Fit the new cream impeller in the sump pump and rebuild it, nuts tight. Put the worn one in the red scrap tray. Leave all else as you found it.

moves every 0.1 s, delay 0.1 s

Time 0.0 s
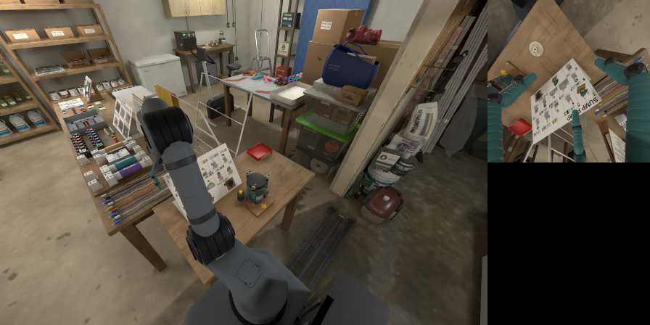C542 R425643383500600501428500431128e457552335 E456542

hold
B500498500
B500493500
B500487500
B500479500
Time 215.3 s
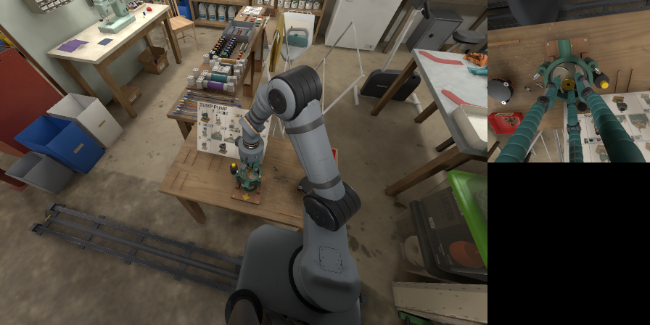C557 R505682360500600500412500453036e524560333 E515557

R500500500500441500500
R500500500500441500500
R500500500499442500500
R500500500499442500500
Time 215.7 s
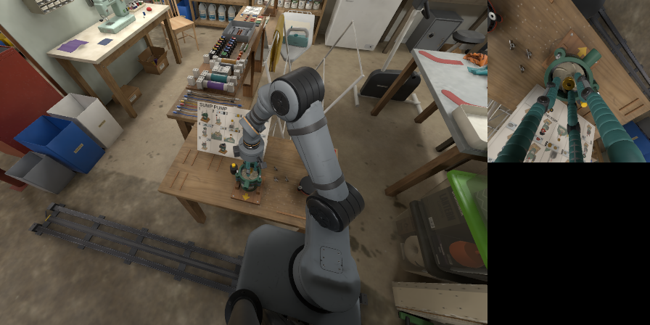C557 R505682360500600500480500402036e525560332 E515557

R500500500500442500500
R500500500500441500500
R500500500500441500500
R500500500500441500500
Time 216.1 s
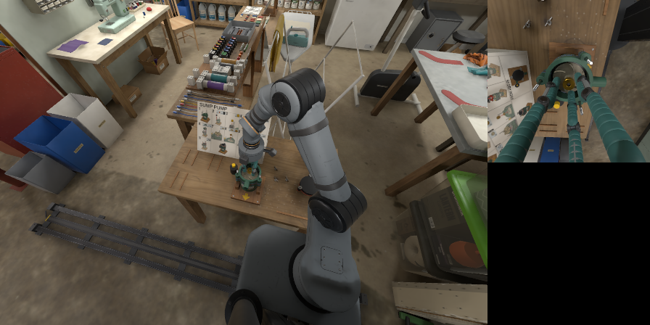C557 R505682360500600500561500421036e525561332 E515557

R500500500500441500500
R500500500499446500464
R500500500499465500500
hold
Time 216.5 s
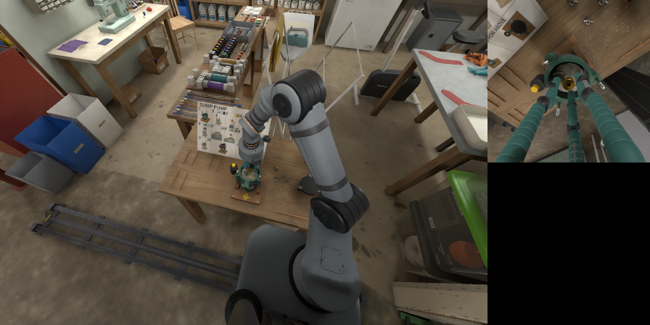C557 R505682360500600500600500490035e526561332 E515557

hold
R500500501
hold
hold
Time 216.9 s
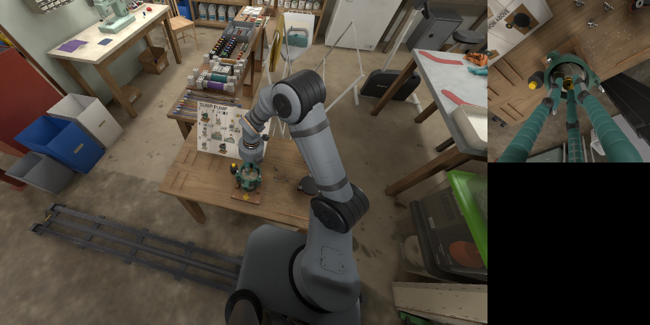C557 R505682360500600500600500494025e526561332 E515557

hold
hold
hold
R500500501501524500500
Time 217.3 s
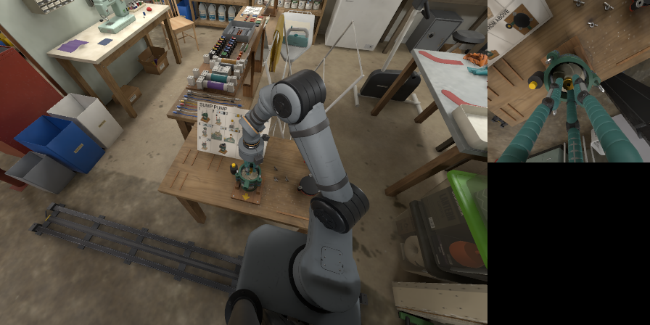C557 R505682360500600500600500494024e526561332 E515557

R500500501501548500500
R500500501501559500500
R500500501500559500500
R500500501500559500500
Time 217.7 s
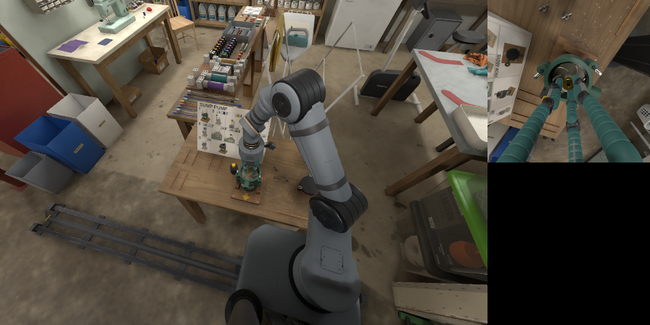C557 R505682360500600500574500433024e526561332 E515557

R500500501501560500500e501501499
R500500501501560499500
R500500501500559499500
R500500501500559500500
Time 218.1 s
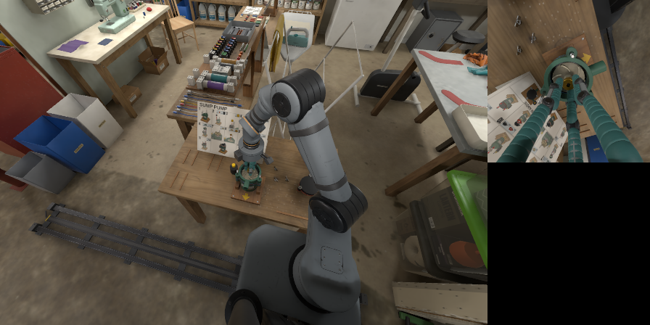C557 R505682360500600500496500400024e525561332 E515557

R500500501500560500500
R501500501500559499500
R501500501501559499500
R501500500501560499500
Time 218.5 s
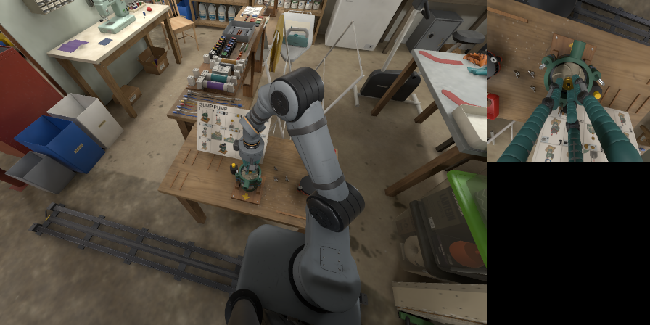C557 R505683360500600500420500440024e525560333 E515557

R501500500500559499500
R501500500500559500500
R500500500500560499500
R500500500500559499500
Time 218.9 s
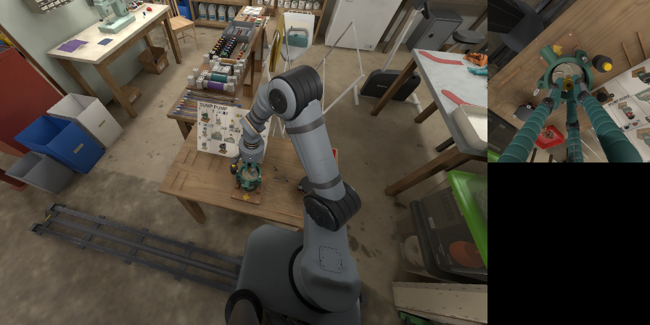C557 R505683360500600500403500524024e524560333 E515557

R500500500500559499500
R500500500500559499500
R500500500500559499500
R500500500500560499500
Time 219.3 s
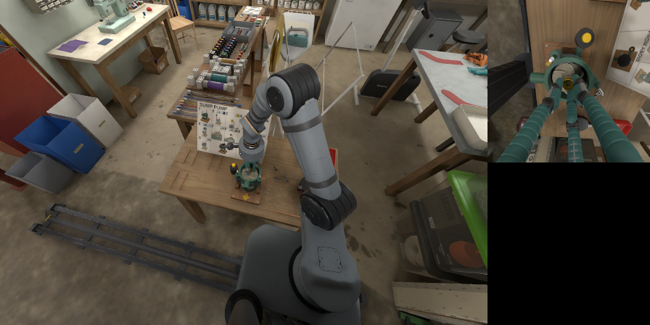C557 R505683360499600500456500590024e523559334 E515557

R500500500500559499500
R500500500500559499500
R500500500500556499512
R499500500500535499500
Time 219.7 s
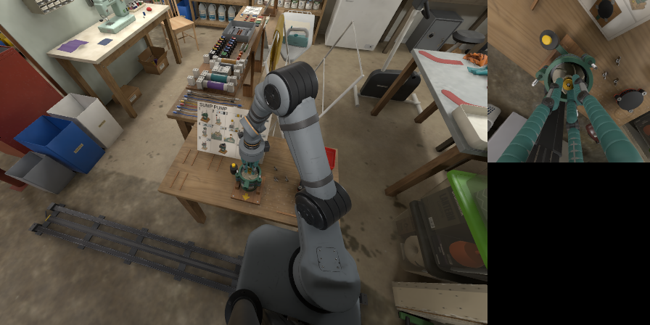C557 R505683360499600500541500591024e521558334 E515557

R499500500500513499500
hold
R501500499500496500500
R501500500500476500500
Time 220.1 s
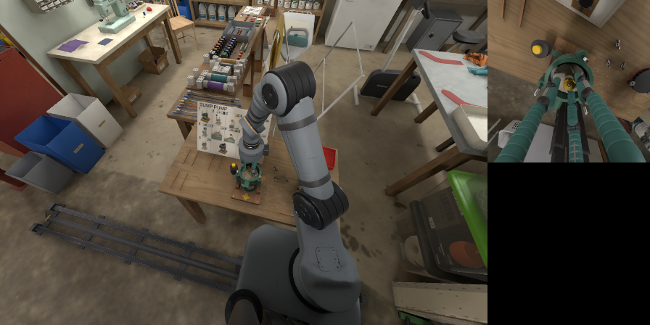C557 R505683360500600500559500581036e520558334 E515557

R501500500499454500500
R500500500499443500500
R500500500500441500500
R500500500500441500500
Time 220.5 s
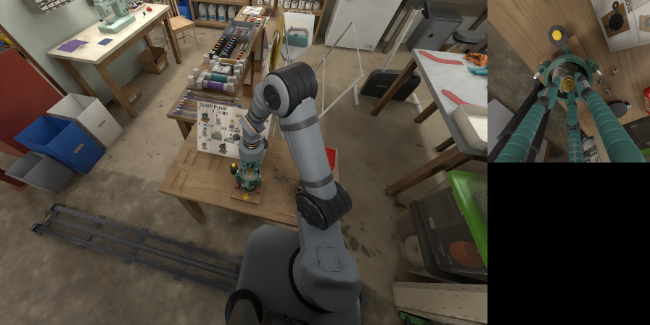C557 R505683360500600500496500600036e521558334 E515557

R500500500500442501500
R500500500499442501500
R500500500499441500500
R500500500500441500500
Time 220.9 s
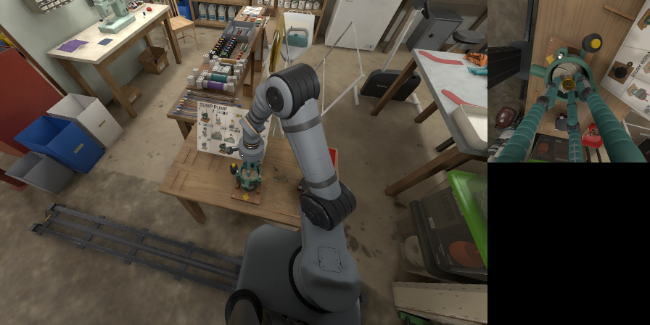C557 R505683360500600500421500561036e522559334 E515557

R500500500500441501500
R500500500499442501500
R500500500499442500500
R500500500500442500500
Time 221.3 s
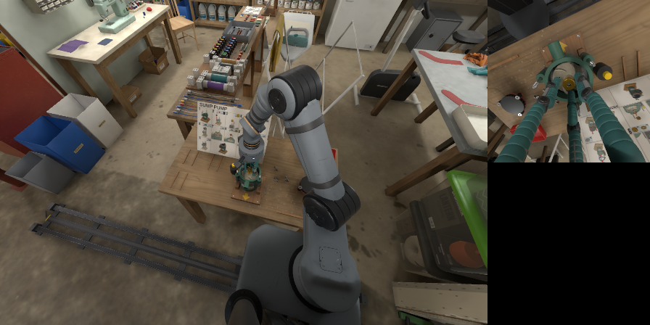C557 R505683360500600500402500478036e523560333 E515557

R500500500500441500500
R500500500500441500500
R500500501499442500500
R500500501499442500500
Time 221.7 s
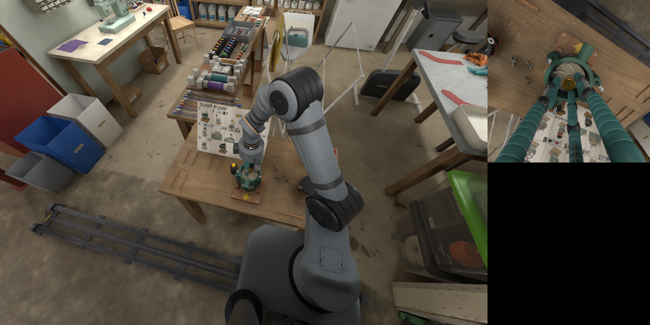C557 R505683360500600501454501411036e524560333 E515557

R500500500499442500500
R500500499500441501500
R500500500500442501500
R500500500500441500500
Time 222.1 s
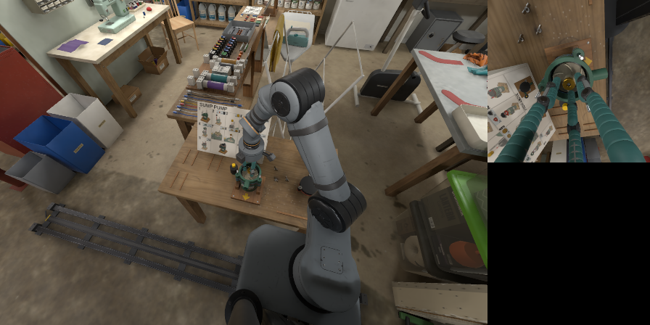C557 R505683360500600500538500408036e525561332 E515557

R500500500500441500500
R500500500500441500500
R500500500499445500464
R500500500499465500500
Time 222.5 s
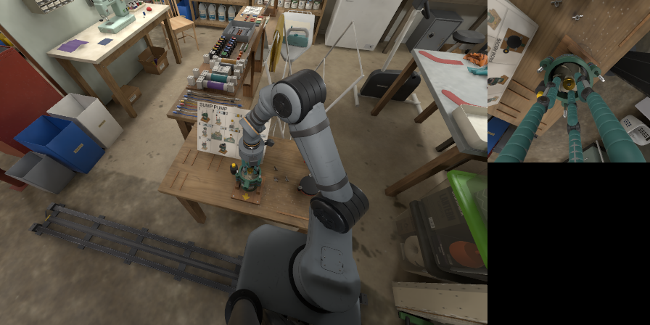C557 R505683360500600500595500469036e526561332 E515557

R500500500500488500500
hold
hold
hold
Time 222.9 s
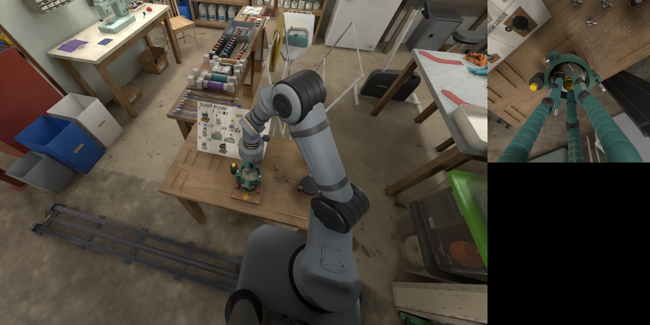C557 R505683360500600500599500489025e526561332 E515557

hold
hold
hold
hold
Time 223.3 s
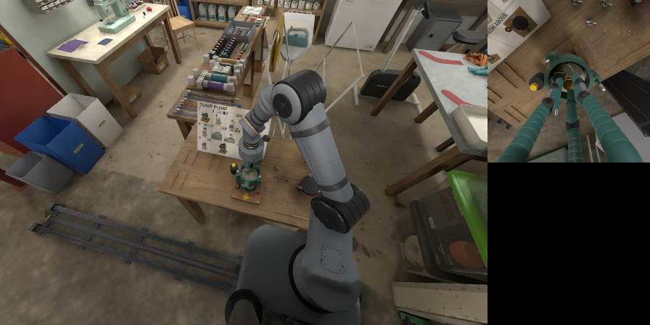C557 R505683360500600500599500489024e526561332 E515557

R501500501500524500500
R501500501500548500500
R501500501500558500500
R501500500500559499500
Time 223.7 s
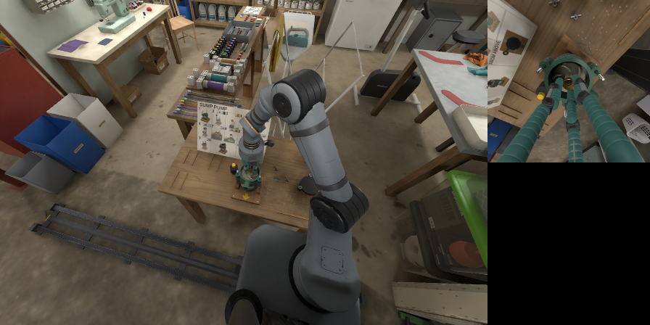C557 R505683360500600500585500447024e526561332 E515557

R500500500500559499500e500501499
R500500500500559499500
R500500500500558499500
R500500500500559499500
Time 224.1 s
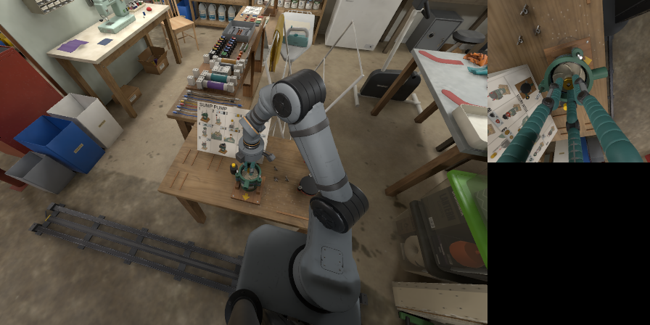C557 R504683360500600500513500401024e526561332 E515557

R500500500500559499500
R500500500500559499500
R500500500500558499500
R500500500500559499500
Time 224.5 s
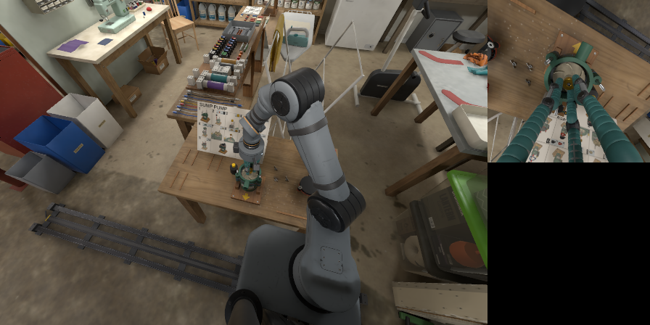C557 R505683360500600500433500426024e525561333 E515557

R500500500500559500500
R500500500500559500500
R500500500500559499500
R500500500500559499500
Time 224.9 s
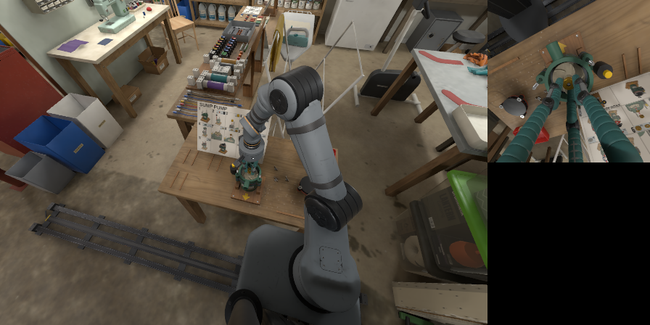C557 R505683360500600500400500504024e524560333 E515557

R499500500500559499500
R499500500501559499500
R499500500500559499500
R500500500500558499500
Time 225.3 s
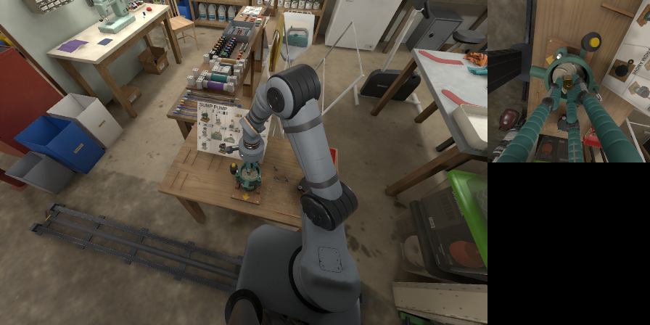C557 R505683360500600500439500579024e523559334 E515557

R500500501500558500500
R500500501501559500500
R500500501501559499500
R500500501500555499512
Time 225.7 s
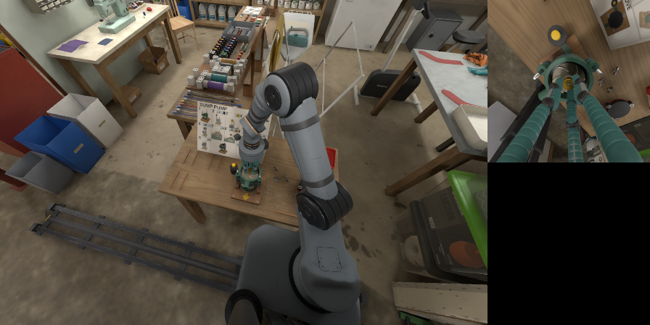C557 R505683360500600500522500598024e522559334 E515557

R500500501500534499500
R500500501500512500500
hold
R500500499500496500500
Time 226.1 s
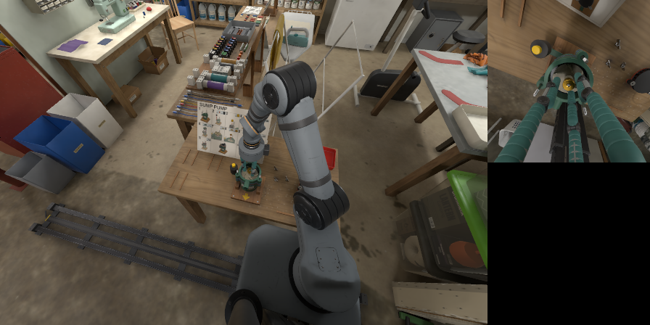C557 R505683360500600500559500580036e521558334 E515557

R500500499500475500500
R500500500500454500500
R500500500500443500500
R500500500500442500500
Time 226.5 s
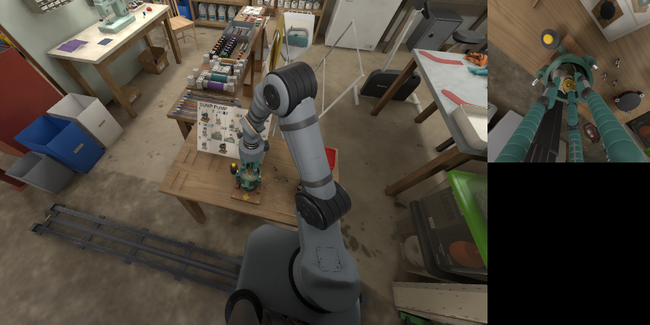C557 R505683360500600500518500598036e521558334 E515557

R500500500500441500500
R500500500500441501500
R500500500499441501500
R500500500499442500500
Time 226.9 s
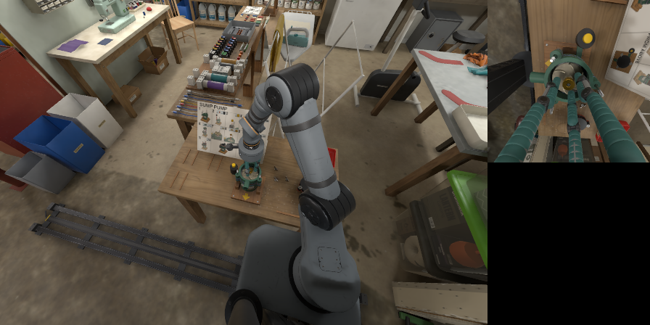C557 R505683360500600500436500577036e522559334 E515557

R500500500500441500500
R500500500500441501500
R500500500500442501500
R501500500499442500500
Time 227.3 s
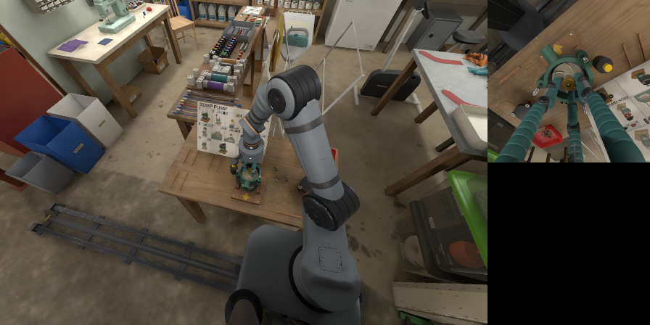C557 R505683360500600500400500500036e523560333 E515557

R500500500499442500500
R500500500500441500500
R500500500500441500500
R500500500499442500500
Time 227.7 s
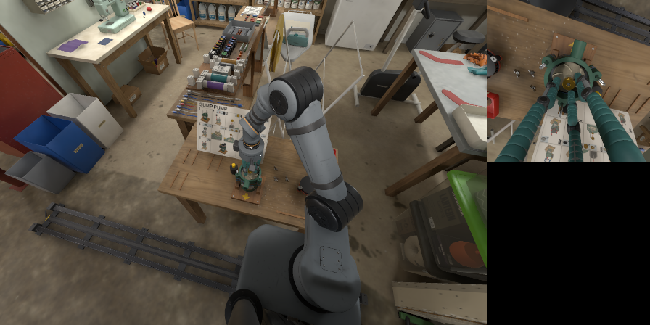C557 R505683360500600501436501423036e524560333 E515557

R500500500499442500500
R500501500500441501500
R500500500500441501500
R500500500500441500500
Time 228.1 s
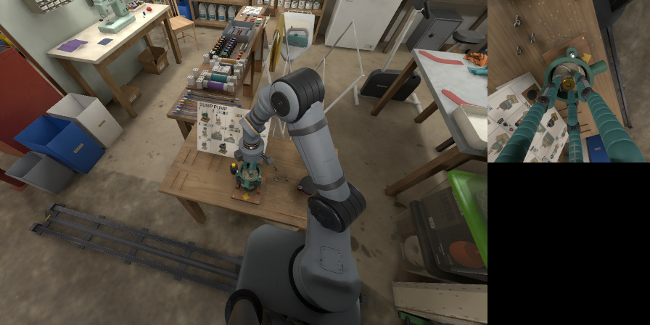C557 R505683360500600500517500401036e525561332 E515557

R500500500500441500500
R500500501500441500500
R500500500499442500500
R500500500499445500464
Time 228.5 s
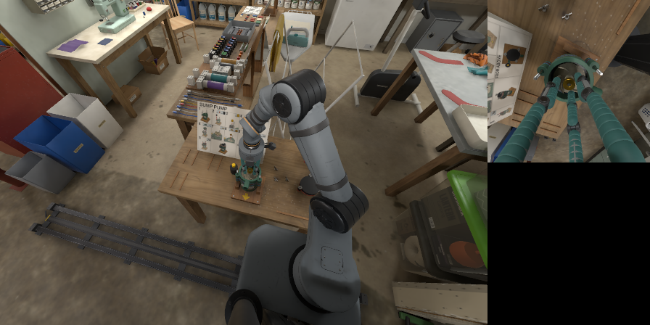C557 R505683360500600500587500450036e526561332 E515557

R500500500500466500500
R500500500501487500500
hold
hold
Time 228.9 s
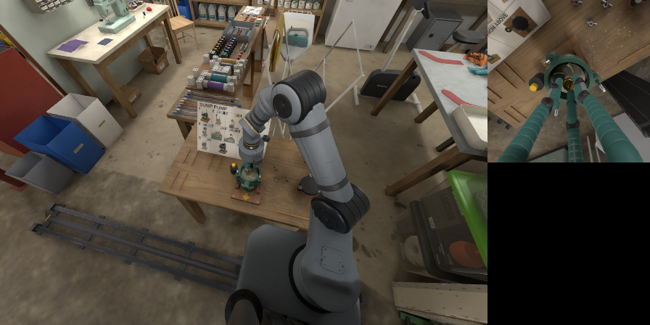C557 R505683360500600501599500490025e526561332 E515557

hold
hold
hold
hold
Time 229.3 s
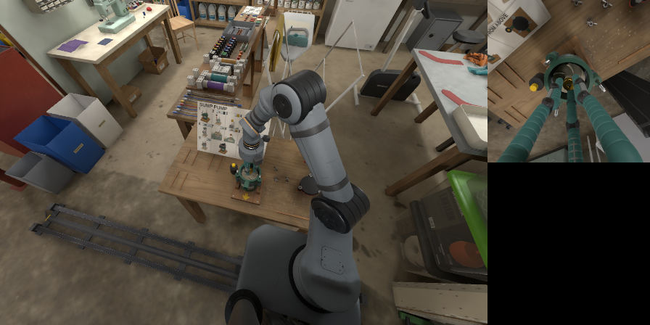C557 R505683360500600501599500489024e526561332 E515557

hold
R500500500500525500500
R500500500500549500500
R500499500500558500500
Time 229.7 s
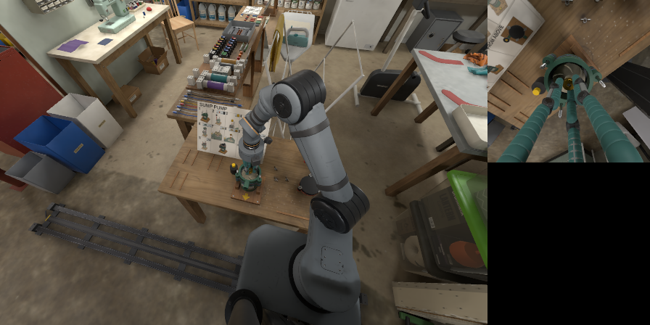C557 R505683360500600501594500465024e526561332 E515557

R500499500500559500500
R500499500500559500500
R500499500500560500500
R500499500500559500500
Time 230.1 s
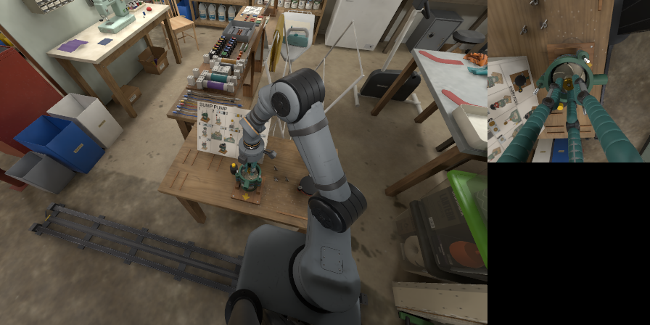C557 R505683360500600500533500406024e525561332 E515557

R500499500500559500500
R500499501500560500500e501499500
R500499501500560499500
R500499501500560499500
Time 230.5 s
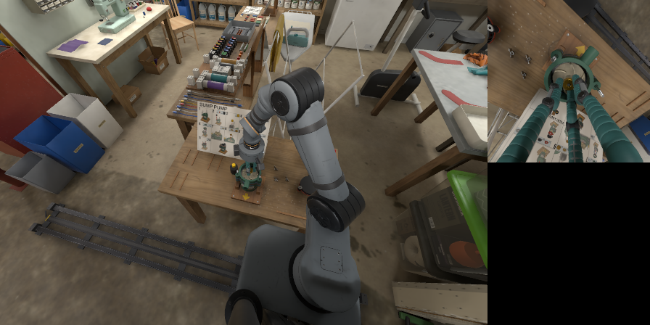C557 R505683360500600500448500415024e525561333 E515557

R500499501500560500500
R500498501501560500500
R500498501501559500500
R500498501501560499500
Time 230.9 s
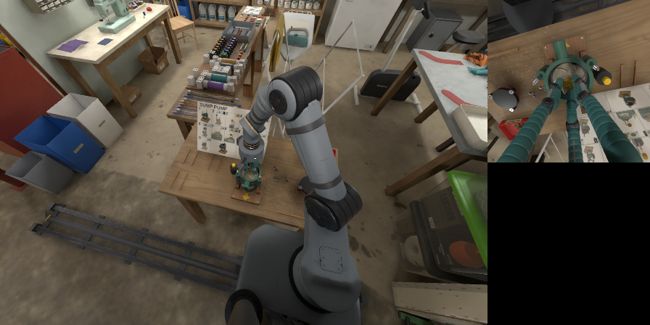C557 R505683360500600500401500486024e524560333 E515557

R500498501500560499500
R500498501500560500500
R500498501501560500500
R500498501501560499500
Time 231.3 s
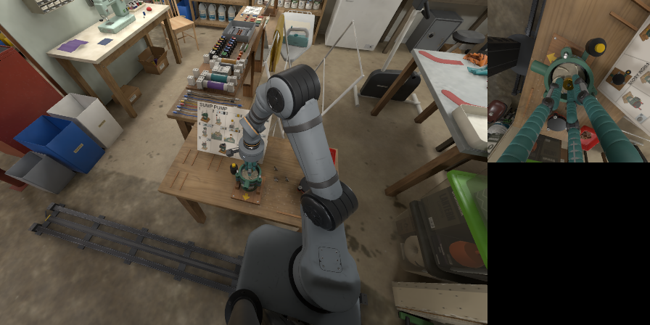C557 R505683360500600500427500569024e523560334 E515557

R500498501500560499500
R500498500500560499500
R500497500501560499500
R500497500500561499500
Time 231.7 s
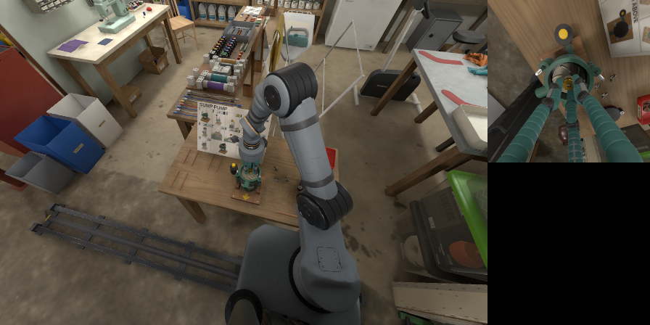C557 R505683360500600500505500600024e521559334 E515557

R500497500500559500500e501499499
R500497499500540500500
hold
R499498501500506500500
